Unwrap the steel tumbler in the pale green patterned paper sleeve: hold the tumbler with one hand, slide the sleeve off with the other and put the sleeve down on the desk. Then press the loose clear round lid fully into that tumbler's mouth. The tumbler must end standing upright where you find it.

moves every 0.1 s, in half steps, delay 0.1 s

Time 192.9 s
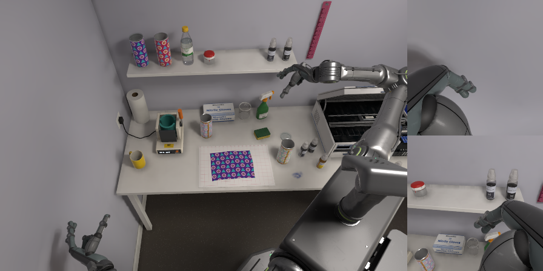C553 R591719481443582507513501599114t518487647i528624649m508625649r488547579l474546571e702695450 L398734331493502600596472507114t518513647i528376648m508376649r488453579l474454571e465739205

R504568517499506506500t500525505i499486503m500487501r500501497l501501498
R505594523499506508500t500501500i500499500m500499500r500501500l501500500
R507614525499508510500m500500499
R511622522498510512500m500504499r500500501
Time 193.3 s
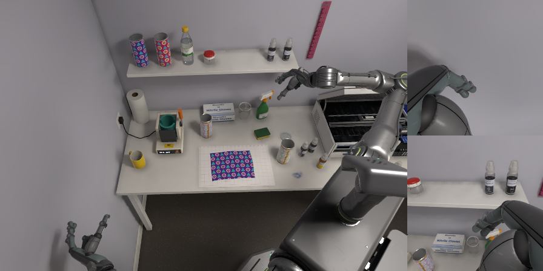C553 R590729483441580508516502599094t518503651i528613651m508616650r488548577l475547570e702704451 L398734331493502600596472507114t518513647i528376648m508376649r488453579l474454571e465739205

R516624516499512510500
R523624509501512510500
R530624502501514510500
R537624495501516510500
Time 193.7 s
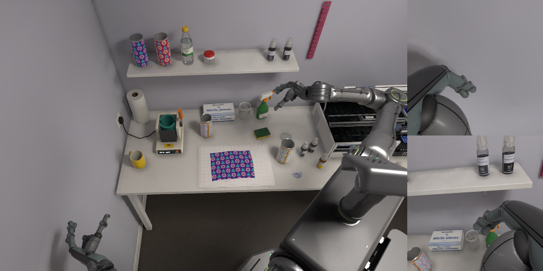C553 R592750487436576510521505598110t518492648i528619649m508620649r488548578l475546571e705726448 L398734331493502600596472507114t518513647i528376648m508376649r488453579l474454571e465739205

R544622490501516508500
R549620482501518506500
R556616477501520506500
R561610470501520506500
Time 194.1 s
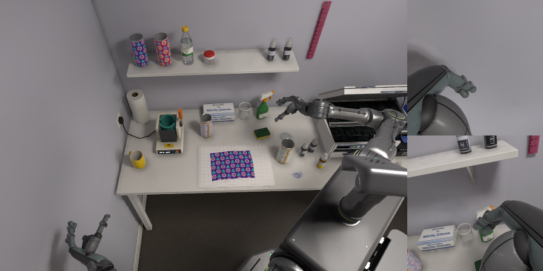C553 R598772487433573517530506595110t518492648i528619649m508620649r488548578l475546571e710747437 L398734331493502600596472507114t518513647i528376648m508376649r488453579l474454571e465739205

R565606465501520504500
R570600459502520502500
R575596454504522501500
R580590448504522499500
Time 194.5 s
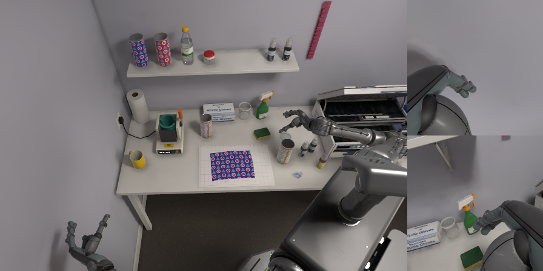C553 R609791482434570525540506591110t518492648i528619649m508620649r488548578l475546571e715764419 L398734331493502600596472507114t518513647i528376648m508376649r488453579l474454571e465739205

R583584443504522499500
R585576439505522497500
R581568440505520497500
R574558444505520497500
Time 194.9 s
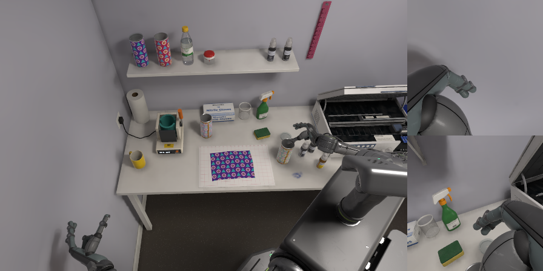C553 R623806473438570535552503585110t518492648i528619649m508620649r488548578l475546571e720774396 L398734331493502600596472507114t518513647i528376648m508376649r488453579l474454571e465740205

R559544456503514496500
R543530467503510496500
R525516483
hold
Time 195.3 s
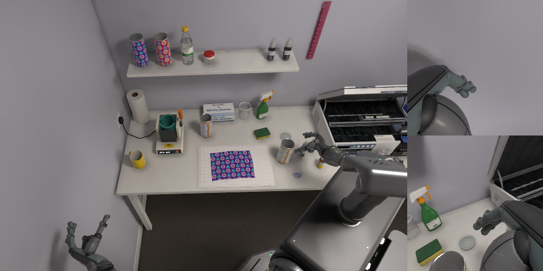C553 R634814465443571542560500580110t518492648i528619649m508620649r488548578l475546571e723778379 L398734330493502600596472507114t518513647i528376648m508376649r488453579l474454571e465740205

R504502499500502500500
hold
hold
hold
